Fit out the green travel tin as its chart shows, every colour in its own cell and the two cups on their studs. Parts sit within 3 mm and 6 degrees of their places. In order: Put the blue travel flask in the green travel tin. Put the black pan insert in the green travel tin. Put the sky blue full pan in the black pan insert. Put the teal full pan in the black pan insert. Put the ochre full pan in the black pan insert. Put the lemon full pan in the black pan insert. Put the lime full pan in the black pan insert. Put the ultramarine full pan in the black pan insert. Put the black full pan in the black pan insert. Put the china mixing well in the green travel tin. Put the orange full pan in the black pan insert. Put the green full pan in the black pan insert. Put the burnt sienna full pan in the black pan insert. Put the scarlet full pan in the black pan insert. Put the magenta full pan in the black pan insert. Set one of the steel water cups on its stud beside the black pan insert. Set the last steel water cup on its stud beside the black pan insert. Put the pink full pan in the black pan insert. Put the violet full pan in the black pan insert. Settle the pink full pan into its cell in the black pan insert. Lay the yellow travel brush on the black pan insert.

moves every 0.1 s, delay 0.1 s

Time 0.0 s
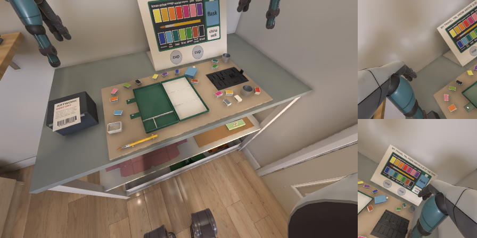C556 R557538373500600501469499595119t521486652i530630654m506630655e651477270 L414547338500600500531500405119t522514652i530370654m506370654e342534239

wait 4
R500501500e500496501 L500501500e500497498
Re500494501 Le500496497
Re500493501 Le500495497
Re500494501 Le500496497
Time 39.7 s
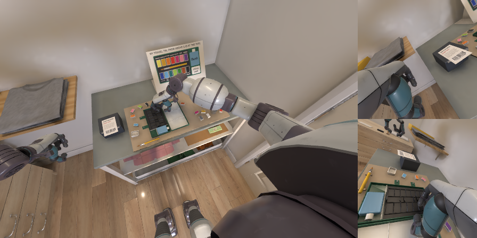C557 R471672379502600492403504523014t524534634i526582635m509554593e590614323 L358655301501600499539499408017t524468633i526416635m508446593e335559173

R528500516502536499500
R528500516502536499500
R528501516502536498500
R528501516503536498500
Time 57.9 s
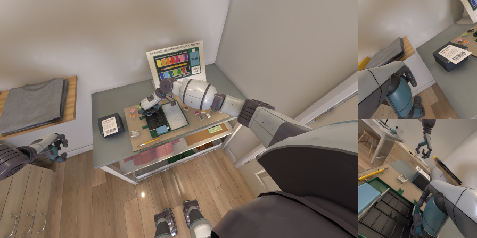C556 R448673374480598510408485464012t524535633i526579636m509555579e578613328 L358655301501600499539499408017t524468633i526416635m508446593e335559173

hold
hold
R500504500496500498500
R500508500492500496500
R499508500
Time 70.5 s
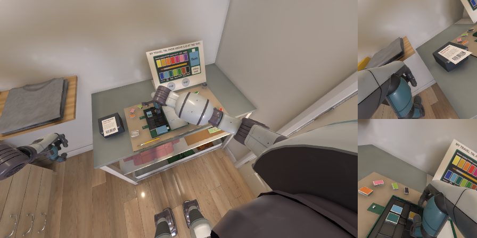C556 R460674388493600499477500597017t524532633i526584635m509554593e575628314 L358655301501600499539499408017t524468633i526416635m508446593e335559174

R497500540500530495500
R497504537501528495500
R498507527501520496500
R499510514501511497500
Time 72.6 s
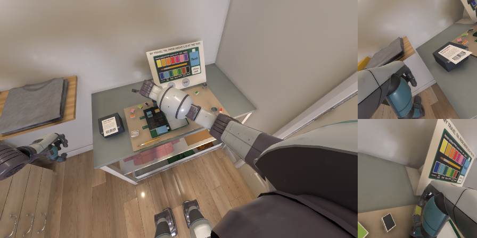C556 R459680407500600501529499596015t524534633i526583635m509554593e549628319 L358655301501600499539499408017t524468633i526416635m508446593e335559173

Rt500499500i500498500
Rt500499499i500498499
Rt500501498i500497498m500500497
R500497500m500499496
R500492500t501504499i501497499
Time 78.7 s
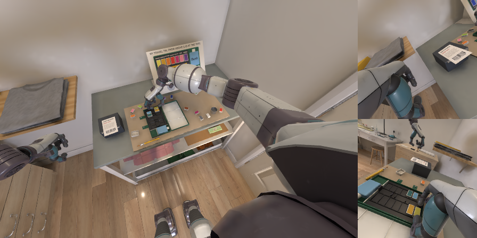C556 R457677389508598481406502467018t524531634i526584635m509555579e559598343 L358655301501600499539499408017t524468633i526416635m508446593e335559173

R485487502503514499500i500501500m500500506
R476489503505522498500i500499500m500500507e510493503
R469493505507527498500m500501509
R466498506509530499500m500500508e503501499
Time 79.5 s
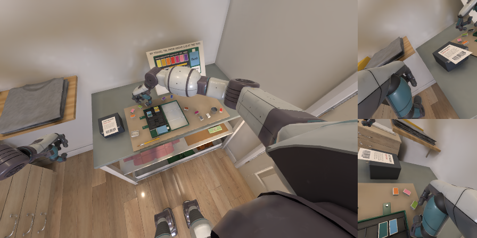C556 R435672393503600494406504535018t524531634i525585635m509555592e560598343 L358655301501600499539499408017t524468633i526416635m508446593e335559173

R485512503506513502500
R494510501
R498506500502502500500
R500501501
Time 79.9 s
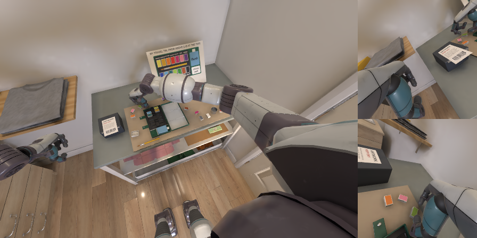C556 R429676394500600500413500550018t524532634i525585635m509555592e556603340 L358655301501600499539499408017t524468633i526416635m508446593e335559173

hold
hold
hold
R500504500
R500507500
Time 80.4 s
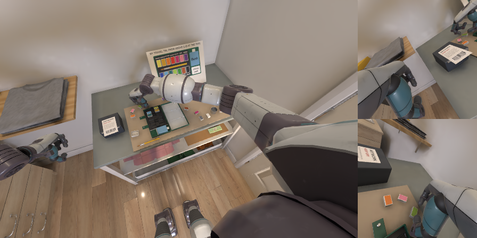C556 R429676394500600501414500550018t524532634i525585635m509555592e556603340 L358655301501600499539499408017t524468633i526416635m508446593e335559173

R500509500
R500507500
hold
hold
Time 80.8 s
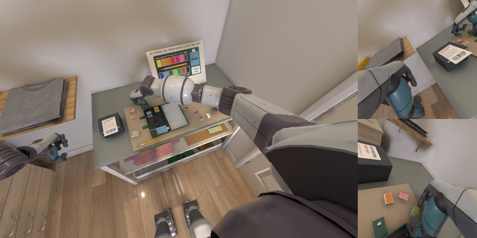C556 R429679394500600501414500550018t524532634i525585635m509555592e555604339 L358655301501600499539499408017t524468633i526416635m508446593e335559173

R500500500
hold
Rt500502500i500498500
Rt501505500i501495500
hold
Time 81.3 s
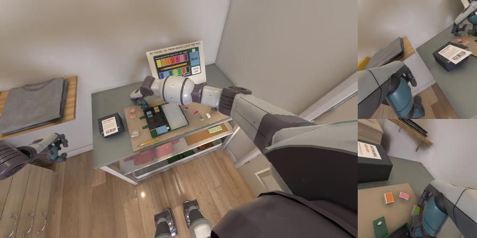C556 R429679394500600501414500550017t524532634i525584635m509555592e555604339 L358655301501600499539499408017t524468633i526416635m508446593e335559173

Rt500504499i500495500
Rt500498499i500499499
Rt500500499i500498499m500500499
R500500500t500501499i500497498m500500496
R500495500
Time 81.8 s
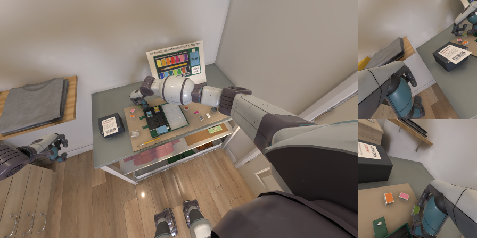C556 R429679394500600501414500550013t524534633i526580635m509555592e555604339 L358655301501600499539499408017t524468633i526416635m508446593e335559173

R501489499500499501500t500503499i500496499m500500496
R505481494501494502500m500500496
R512477487502487503500t501504499i501495499m500500496
R519480478503478504500t501505498m500500496e535484505
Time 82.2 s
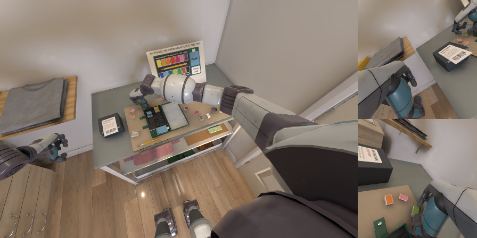C557 R430675393499600501412499547012t524535633i526579635m509555587e558603340 L358655301501600499539499408017t524468633i526416635m508446593e335559173

R526487471504470505500t500506498i501494498m500500496
R529494467505466505500m500500496
R529499465505465505500
R527503467505467505500m500501497
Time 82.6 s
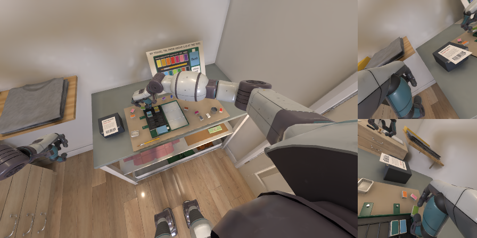C556 R439669383492599507401491511012t524535633i526579635m509555582e573597341 L358655301501600499539499408017t524468633i526416635m508446593e335559173

R524506470505470504500
R517509479504478503500
R510511487502487501500
R504509494500494500500
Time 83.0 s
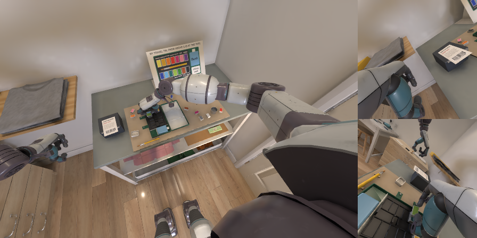C556 R448671371482598511406487469012t524535633i526579635m509556579e583598337 L358655301501600499539499408017t524468633i526416635m508446593e335559173

R501504498
hold
hold
hold
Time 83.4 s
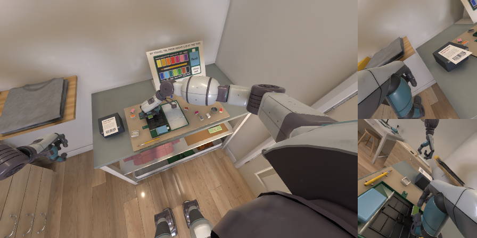C556 R449673369482598511408487464012t524535633i526579635m509556579e584599336 L358655301501600499539499408017t524468633i526416635m508446593e335559173

R500502501493501498500
R499504502487502495500
R499505503484502494500e480499507
R499505503484502495500
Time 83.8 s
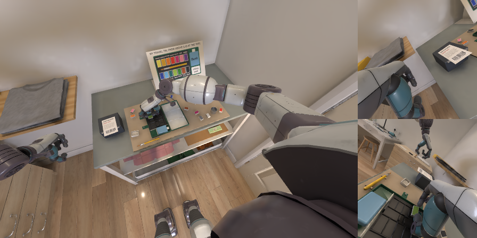C556 R449674369486599499406486468012t524535633i526579635m509556579e581600337 L358655301501600499539499408017t524468633i526416635m508446593e335559173

R500505502490502497500
R500506500496501498500
R502503499
R503501499500500499500
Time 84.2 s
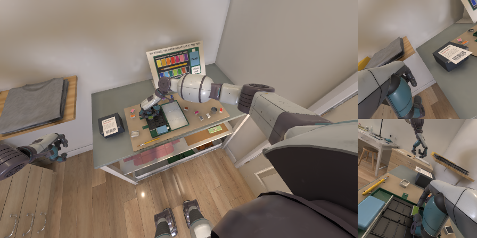C557 R450676369490599487405486471012t524535633i526579635m509556579e575600338 L358655301501600499539499408017t524468633i526416635m508446593e335559173

R501503500497501494500
R498505501494501489500
R496504503494501487500
R496504502495500489500t501504498i501495498
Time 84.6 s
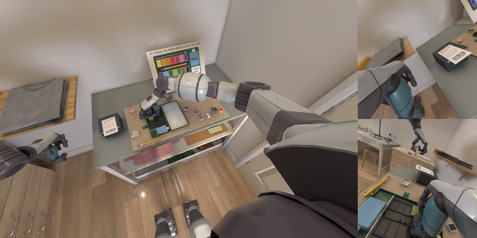C556 R450677369497598483404493473012t524535633i526579636m509556579e571599340 L358655301501600499539499408017t524468633i526416635m508446593e335559173

R498502501497500494500t501504499i501496499
Ri501496498
R501501500500500499500t501505498i501495498
Rt501506498
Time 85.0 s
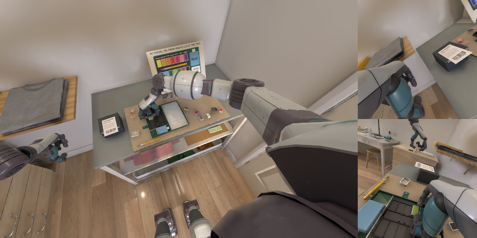C556 R450678369507597478404501473012t524535634i527579635m509556579e565597342 L358655301501600499539499408017t524468633i526416635m508446593e335559173

Ri501494498
Rt500505498i500496498
Rt500502499i500498499
R500500500t500499500i500501500
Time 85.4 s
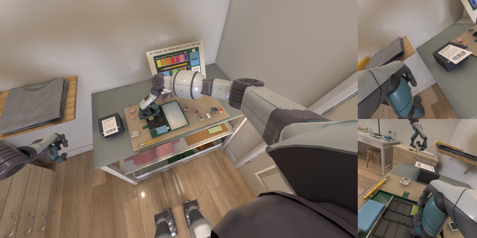C556 R450678369508597478404501473012t524535634i526579635m509556579e565597342 L358655301501600499539499408017t524468633i526416635m508446593e335559173

hold
Rt500498500i500501500
Rt500498500i500502500
Rt500496500i499504500
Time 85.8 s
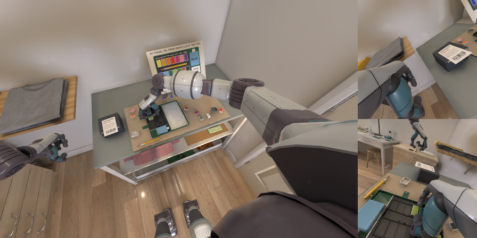C556 R450678369508597478404501473014t524533634i526579635m509556579e565597342 L358655301501600499539499408017t524468633i526416635m508446593e335559173

Rt500498500
Ri499504500m500499506
Rt500501500i500502500m500500507
Ri500501500m500500507
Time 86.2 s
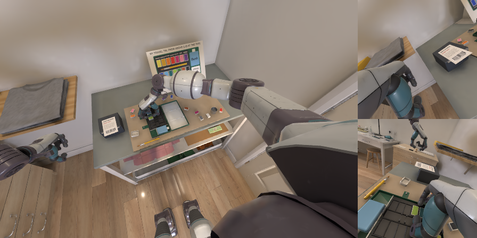C556 R450678369508597478404501473019t524531634i526584635m509555582e565597342 L358655301501600499539499408017t524468633i526416635m508446593e335559173

R500496500m500500507
R501490501500501500500m499499506
R504485506500507500500m499499505
R509484511500513499500e520487503
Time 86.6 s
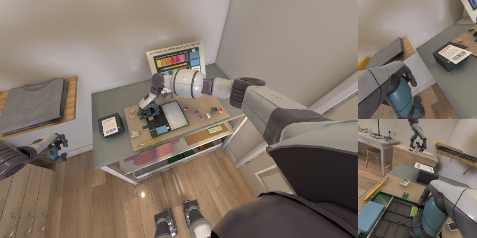C556 R450675370507597478403501474018t524532633i526584635m509555591e566596343 L358655301501600499539499408017t524468633i526416635m508446593e335559173

R515487518500521497500
R518490524501527496500m500500501
R522496528501532496500
R523498530502534496500
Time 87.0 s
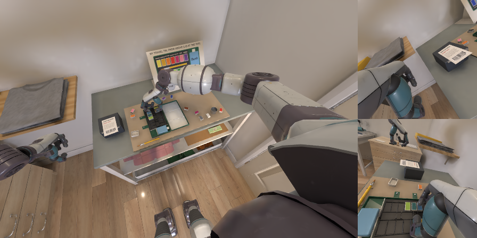C556 R456670378504597477400506507018t524532633i526584635m508554592e576591344 L358655301501600499539499408017t524468633i526416635m508446593e335559173

R524499531504535496500
R523499531505536496500
R523500531505536496500
R523500530505536496500e514497496
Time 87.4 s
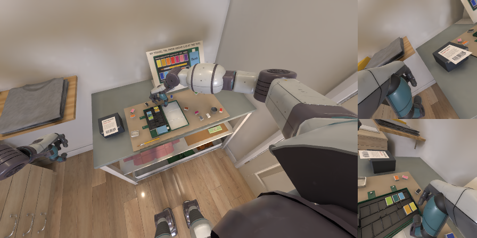C556 R464670389499598479414510549018t524532633i526584635m508554593e587586342 L358655301501600499539499408017t524468633i526416635m508446593e335559173

R523501530506536495500
R523500531507536495500
R523502531508536495500
R522503530508535495500
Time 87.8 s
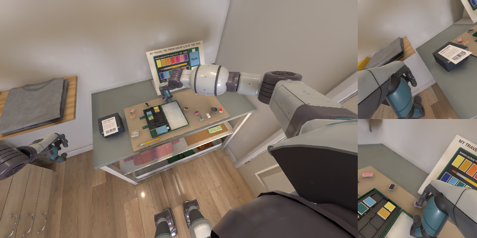C556 R475670404496599488456509589018t524532633i526584635m508554593e591587340 L358655301501600499539499408017t524468633i526416635m508446593e335559173

R521507528508532495500e486512499
R518510524507528495500e483511501
R511512516505519496500
R506514508503510497500
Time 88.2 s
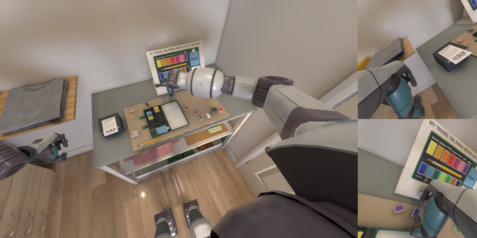C556 R483673415498600498498502600018t524532633i526584635m508554593e587592339 L358655301501600499539499408017t524468633i526416635m508446593e335559173

R502508503502504498500
R501504501
hold
hold
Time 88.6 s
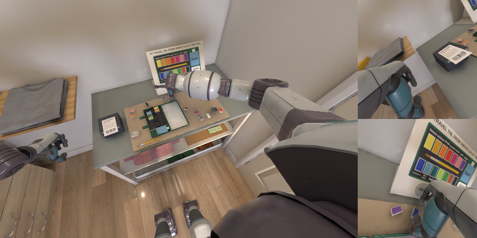C556 R484676417500600500503500600018t524532633i526584635m508554593e584594339 L358655301501600499539499408017t524468633i526416635m508446593e335559173

hold
R500503500
R500507499
R500509499
R500507500
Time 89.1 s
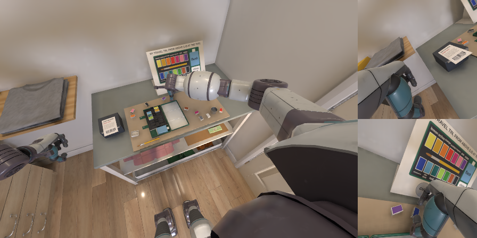C556 R484677417500600500503500600018t524532633i526584635m508554593e584595339 L358655301501600499539499408017t524468633i526416635m508446593e335559173

R500504501
R500501500
hold
hold
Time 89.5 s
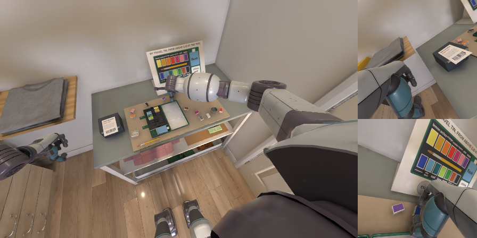C556 R484679417500600500503500600018t524532633i526584635m508554593e584596338 L358655301501600499539499408017t524468633i526416635m508446593e335559173

Rt500502500i500498500
Rt500505500i500495500
hold
Ri501495500
Ri501495500
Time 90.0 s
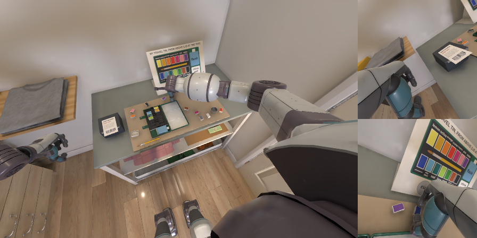C556 R484679416500600500503500600013t524535634i526581635m508554593e584596338 L358655301501600499539499408017t524468633i526416635m508446593e335559173

Rt500498499i500499499
Rt500501498i500497498m500500498
R500501500t501504497i501496497m501499496
R500499500
